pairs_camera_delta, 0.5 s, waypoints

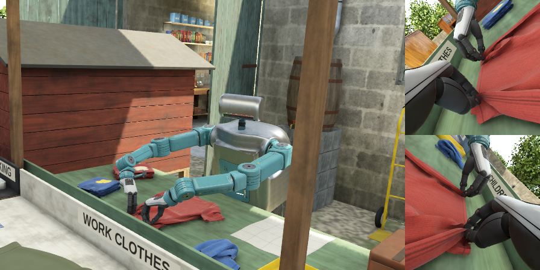R -302 322 1747, -1 100 0, 28 1 -96, 0, tips 16 44 122, 23 55 125, 4 53 124. L -208 349 1651, -26 93 26, 91 32 -25, 0, tips 14 -42 122, 17 -55 125, 4 -53 124. Base. Camera 718, 6 -98 -20

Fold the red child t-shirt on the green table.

R: position x=-2 y=+1 z=+2 thumb thumb_x=+3 thumb_y=+19 thumb_z=-9 index index_x=-3 index_y=-16 index_z=-8 middle middle_x=+1 middle_y=-6 middle_z=-3 | L: position x=-12 y=-1 z=+10 thumb thumb_x=+1 thumb_y=-2 thumb_z=-1 index index_x=+4 index_y=+5 index_z=-2 middle middle_x=+0 middle_y=-2 middle_z=+0 | base forward=+0 left=+0 turn_left=+0.0
